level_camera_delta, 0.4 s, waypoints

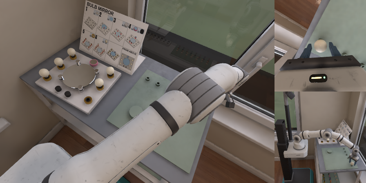R 419 613 362, 0 100 0, -100 0 -9, 61. Base. Camera 671, 7 82 56, 100 -8 0

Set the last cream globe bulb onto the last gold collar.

R500503500500500500460
